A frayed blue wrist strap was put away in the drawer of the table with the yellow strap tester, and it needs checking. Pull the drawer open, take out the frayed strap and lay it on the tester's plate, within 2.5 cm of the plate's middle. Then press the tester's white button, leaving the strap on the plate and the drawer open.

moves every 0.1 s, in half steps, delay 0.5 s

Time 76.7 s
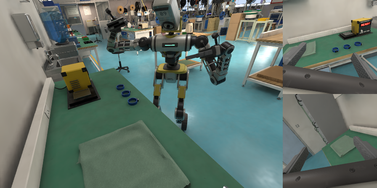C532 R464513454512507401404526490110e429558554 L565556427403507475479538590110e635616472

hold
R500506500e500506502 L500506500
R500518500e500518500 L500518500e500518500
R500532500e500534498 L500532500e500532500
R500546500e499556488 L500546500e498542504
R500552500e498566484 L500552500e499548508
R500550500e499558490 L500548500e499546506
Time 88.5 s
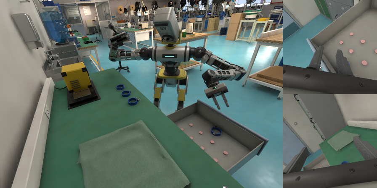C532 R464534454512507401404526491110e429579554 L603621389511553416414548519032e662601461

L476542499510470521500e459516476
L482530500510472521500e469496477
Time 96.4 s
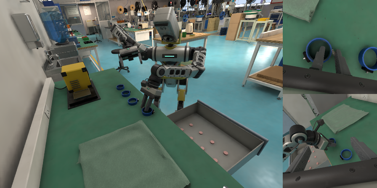C532 R483561427517541410402514488097e448526542 L495612388460587470440500580032e578581438

R466514556478494502500 L536438498
R459518563474494503500 L560438483500500500518
R465514550476496503500 L575454471
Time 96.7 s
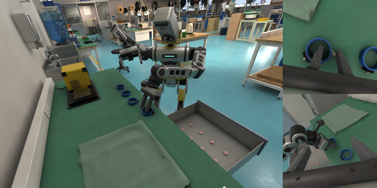C532 R483561427517541410402514488097e448526542 L495612388460587470440500580032e578581438

R478510535482498502500 L581470465500500500535
R483510524486498502500 L588480458
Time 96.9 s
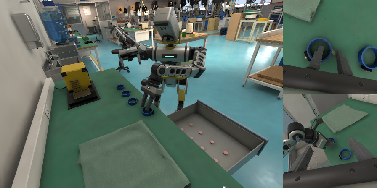C532 R480562431519537409402512485085e444531547 L496607389460587470440500580032e580579438

R484506520488498499500 L592480457500500500518
R484504516488500499500 L594478455
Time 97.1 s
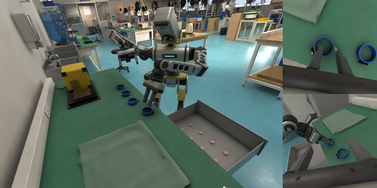C532 R475564438520528406402509482085e437545556 L503600387460587470440500580032e585576436

R481504514488502499500 L594478455
R487504506490502497500 L578482461
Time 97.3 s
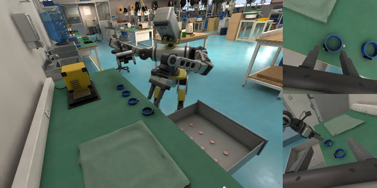C532 R473565442521521404402507480085e434557561 L512596383460587470440500580067e592576434

R495504491491504495500 L561486469
R507504477500504496500 L536492482
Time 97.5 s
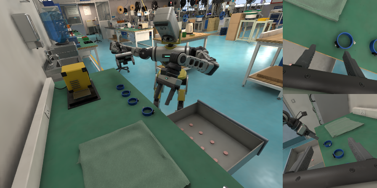C532 R471566444522516404403506479085e434561565 L522594378460586470440500580085e599575433

R519504470510500501500
R522510465519500506500 L502500500
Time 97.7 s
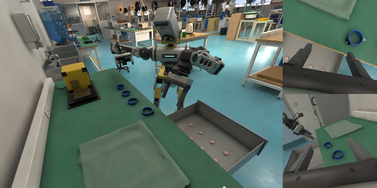C532 R469566446521511403402505479085e434563568 L532591373460586470440500580085e605574432

R528514465525498507500
R534516464527496509500
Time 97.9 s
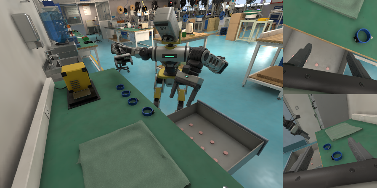C532 R469567445520507402402506480085e433567567 L540590370460586470440500580085e608573432

R538520462529494511500
R537526456532494513500
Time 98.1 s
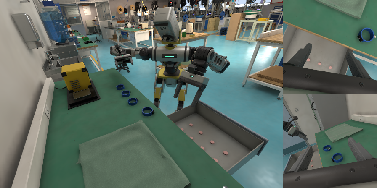C532 R471567442520510403402507480085e431572561 L541589369460586470440500580085e609573432

R535528454532496513500
R535530450529498511500
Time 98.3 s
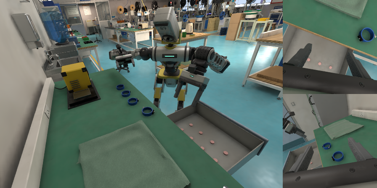C532 R474569438520520404402506480085e429583549 L541589369460587470440500580085e609573432

R534532444529498511500
R533536438531498511500
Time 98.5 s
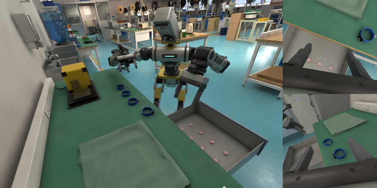C532 R478571433522531407402505479085e429590535 L541589369460587470440500580085e609573432

R535538434531500511500
R534538428529502509500
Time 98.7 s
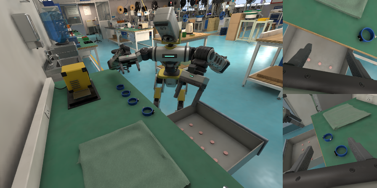C532 R482574428522543412403503477085e431591522 L541589369460587470440500580085e609573432

R531538422527504507500
R527538420525504507500
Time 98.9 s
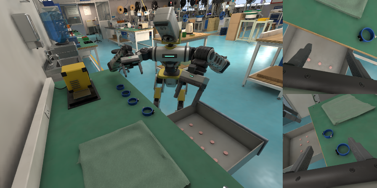C532 R486577422521554418403501476085e435590510 L541589369460587470440500580085e609573432

R525538421523506505500
R522532429519506504500
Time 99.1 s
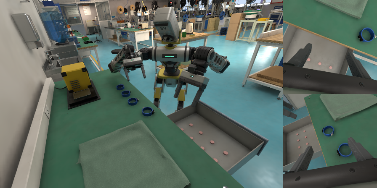C532 R490582414519564426403500476085e441587500 L541589369460587470440500580085e609573432

R516524442512506503500
R508514465506504501500
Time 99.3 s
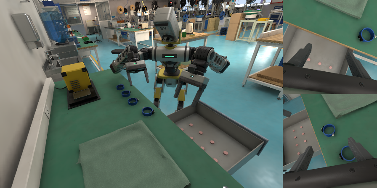C532 R493586406516573433403500477085e447585490 L541589369460587470440500580085e609573432

R500506486
hold
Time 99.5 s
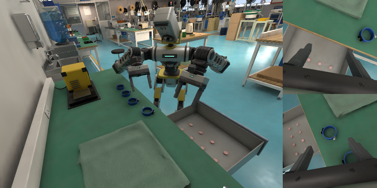C532 R496590397513579440402500479085e455582483 L541589369460587470440500580085e609573432

hold
hold
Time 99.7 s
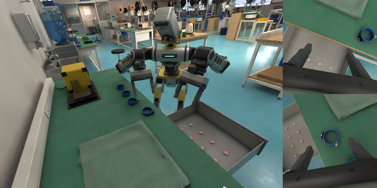C532 R498593390511583445402500480085e462580478 L541589369460587470440500580085e609573432

hold
R489520491500506500460
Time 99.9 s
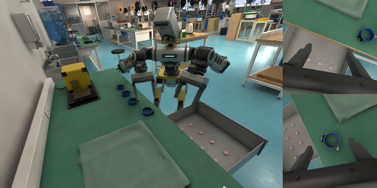C532 R499594389510583446402500481085e464579476 L541589369460587470440500580085e609573432

R478542482500512500460
R471560477500514500460
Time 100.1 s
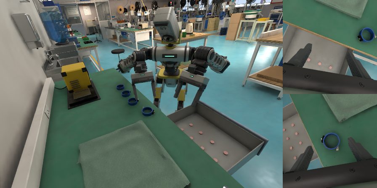C532 R498594389510583445402500481085e463580476 L541589369460587470440500580085e609573432

R471564477500514500487
R482558480
R496544486
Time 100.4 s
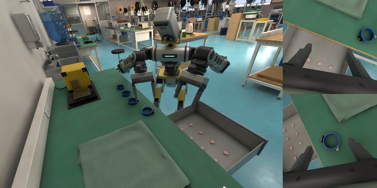C532 R498594388510583445402500482085e463580477 L541589369460587470440500580085e609573432

R501522494
R500506498
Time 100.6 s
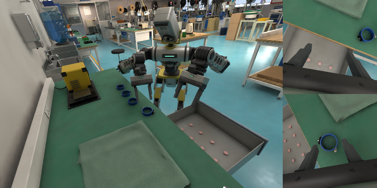C532 R495600386507583445401500487034e463583477 L541589369460587470440500580085e609573432

R500500500500502500500
R500500500500502500468
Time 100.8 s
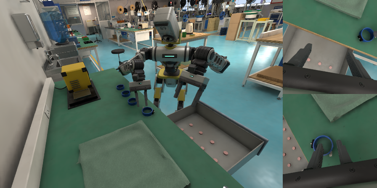C532 R492607384505583445400500492032e464586477 L541589369460587470440500580085e609573432

hold
hold
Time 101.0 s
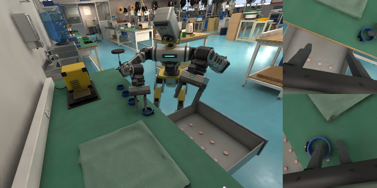C532 R492611382504583445400500492032e464587477 L541589369460587470440500580085e609573432

hold
hold
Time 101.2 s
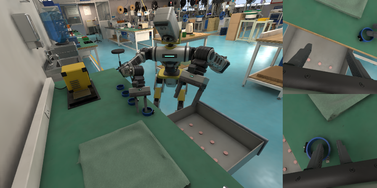C532 R492611382504583444400500492032e464587477 L541589369460587470440500580085e609573432

hold
R499478508
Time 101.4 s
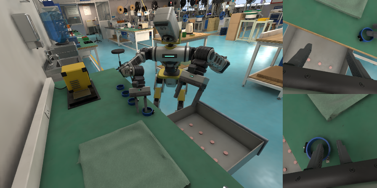C532 R492611382504583444400500492017e464587477 L541589369460587470440500580085e609573432

R494454517500502500500
R473440527500510500500
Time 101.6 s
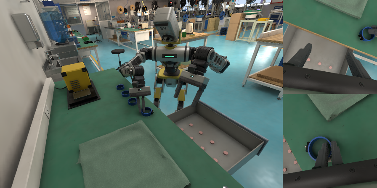C532 R492611382504583444400500492009e464587477 L541589369460587470440500580085e609573432

R449446534500520500500
R428470536500528498500
R415494534500534500500
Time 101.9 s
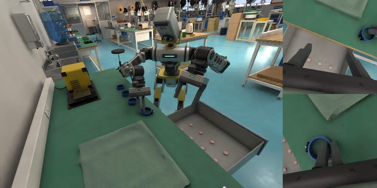C532 R492611382504583445400500492009e464587477 L541589369460587470440500580085e609573432

R409506534500536500500
R410504538500538500500
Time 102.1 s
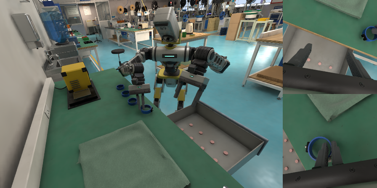C532 R491605385503583444400500494009e462584478 L541589369460587470440500580085e609573432

R410498542502538500500
R410496544502536500500
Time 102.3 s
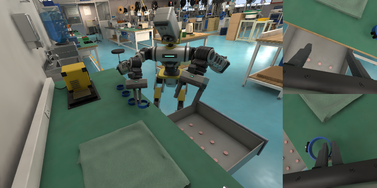C532 R484599389498583444400500503009e457583481 L541589369460587470440500580085e609573432

R407492549500536500500
R406490555500538500500
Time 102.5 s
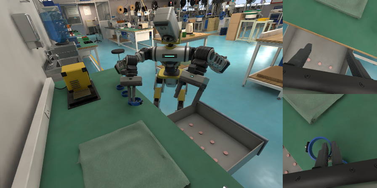C532 R474599393490583445401500517009e453584485 L541589369460587470440500580085e609573432

R408488557500536500500
R408486557502536502500
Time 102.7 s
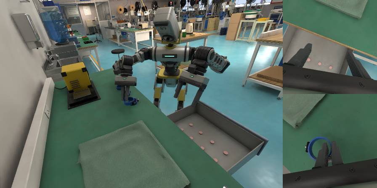C532 R464599397483583446405500531009e449584489 L541589369460587470440500580085e609573432

R406486557502538500500
R406484557500538500500
